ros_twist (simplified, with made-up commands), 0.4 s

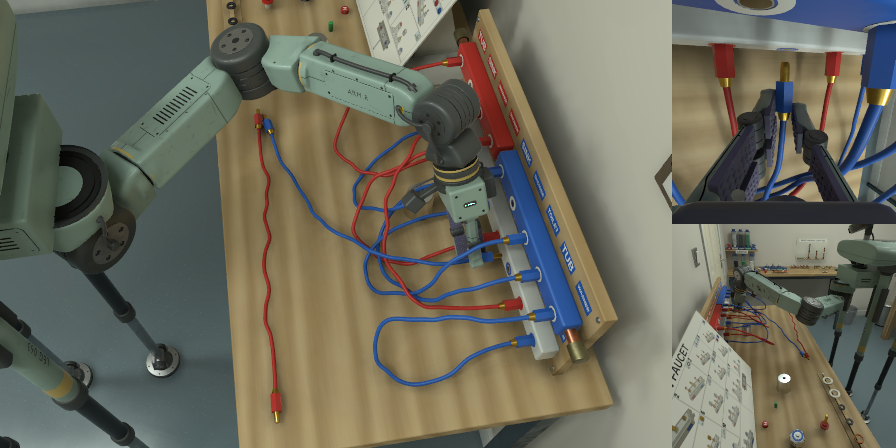R 799 -99 86, 20 -42 -88, 0 -90 43, 14. Base. Camera 516 -519 935, 8 51 -86, 99 -16 0

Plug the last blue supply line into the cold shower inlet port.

twist: {linear: {x: 0.012, y: -0.025, z: -0.052}, angular: {x: -0.04, y: 0.01, z: 0.01}}
gripper: {position: 0.000}
cmd_vel: {linear: {x: 0.000, y: 0.000}, angular: {z: 0.000}}
